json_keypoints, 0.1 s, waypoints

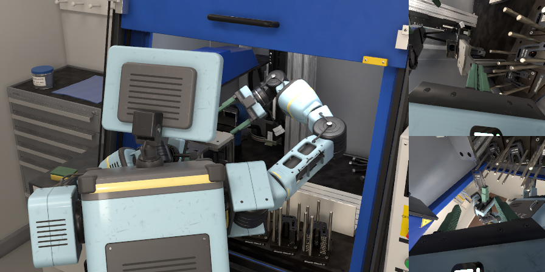R 505 -273 337, -2 84 -55, -60 -45 -67, 77. L 469 -144 234, 71 -56 -42, -32 28 -91, 2. Base. Camera -1259 38 1083, 91 -12 -41, -14 -99 -2
{"right": {"points": [507.2, -373.9, 403.1, 534.2, -251.8, 369.6, 476.4, -295.1, 305.1]}, "left": {"points": [384.3, -76.4, 285.2, 465.9, -141.0, 224.4, 472.9, -147.2, 244.5]}, "base": [0.0, 0.0, 0.000]}

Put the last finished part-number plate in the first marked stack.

{"right": {"points": [506.4, -373.5, 402.4, 534.0, -251.6, 368.8, 476.0, -294.7, 304.3]}, "left": {"points": [387.9, -59.2, 275.5, 471.9, -115.5, 210.1, 475.8, -125.8, 227.1]}, "base": [-0.1, -0.3, 0.000]}
